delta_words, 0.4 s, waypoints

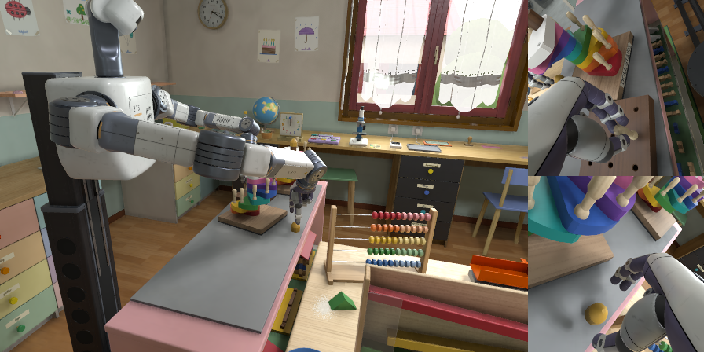R 112 456 970, -1 100 0, -4 0 100, 67, tips 15 6 124, 24 88 126, 6 88 126, -10 41 66, -21 39 60. L -68 437 1251, 0 100 0, -3 0 100, 8, tips 15 -35 125, 24 -59 126, 6 -57 126, -10 -41 66, -21 -39 60. Base. Camera 1322, 0 32 95, 100 -1 0

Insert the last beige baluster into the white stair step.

R right 0 close 1t500500500i500500500m500500500r500500500l500500500 L up 12 tipaway 0 close 8t501489496i499506498m500505497r500500497l500500497 B500500500
